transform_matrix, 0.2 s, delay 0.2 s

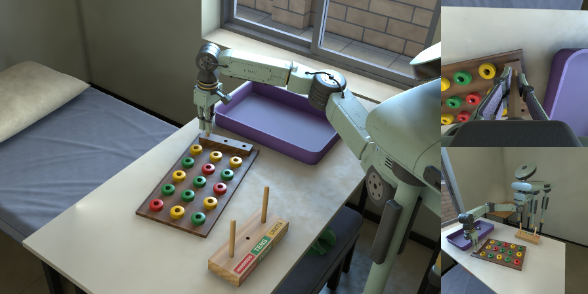R 839 182 76, 1 0 -100, 40 -92 0, 11. Base. Camera -376 884 1065, 67 -42 -61, -51 -86 2
matrix: 0.916 0.402 0.007 0.839 0.402 -0.916 0.000 0.182 0.007 0.003 -1.000 0.076; gripper: 0.011
base: 0.000 0.000 0.000

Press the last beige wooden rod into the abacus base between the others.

matrix: 0.915 0.402 0.007 0.838 0.402 -0.915 0.001 0.182 0.007 0.002 -1.000 0.100; gripper: 0.000
